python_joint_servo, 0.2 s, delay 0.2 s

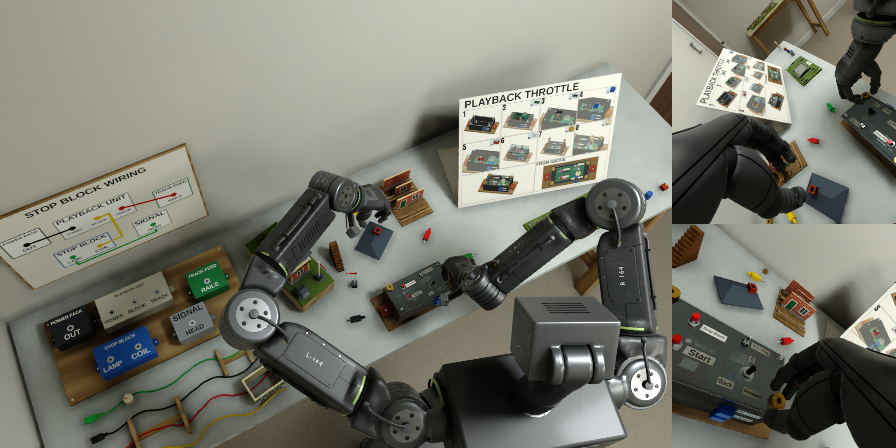R joints 121 9 -127 131 58 -66 130, 395 -5 930, -1 -1 -100, 100 3 -1, 17, tips 12 24 104, 20 53 105, 4 53 105, -8 35 47, -18 35 43. L joints 122 54 -114 101 127 -56 -34, 503 171 1082, 0 0 -100, -33 94 0, 24, tips 13 -21 104, 20 -57 105, 6 -57 105, -8 -33 56, -18 -33 50. Torso joints 702. Base. Camera -136 378 2256, 48 -10 -87, -17 -99 2
right.servo_j([2.106, 0.155, -2.224, 2.290, 1.006, -1.152, 2.267])
right.gripper.move(0.017)
right.move_thumb(0.012, 0.024, 0.104)
right.move_index(0.020, 0.053, 0.105)
right.move_middle(0.004, 0.053, 0.105)
right.move_ring(-0.008, 0.035, 0.047)
right.move_little(-0.018, 0.035, 0.043)
left.servo_j([2.125, 0.943, -1.997, 1.769, 2.219, -0.981, -0.587])
left.gripper.move(0.024)
left.move_thumb(0.013, -0.021, 0.104)
left.move_index(0.020, -0.057, 0.105)
left.move_middle(0.006, -0.057, 0.105)
left.move_ring(-0.008, -0.033, 0.056)
left.move_little(-0.018, -0.033, 0.050)
torso.move(0.702)
base.move(0.000, 0.000, 0.000)

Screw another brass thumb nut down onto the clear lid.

right.servo_j([2.127, 0.425, -2.373, 2.244, 0.853, -0.400, 1.202])
right.move_thumb(0.013, 0.024, 0.104)
right.move_index(0.020, 0.054, 0.105)
right.move_middle(0.005, 0.054, 0.105)
right.move_ring(-0.008, 0.034, 0.054)
right.move_little(-0.018, 0.033, 0.047)
left.servo_j([2.124, 0.944, -1.997, 1.769, 2.219, -0.981, -0.589])
left.move_middle(0.006, -0.058, 0.105)
left.move_ring(-0.008, -0.034, 0.055)
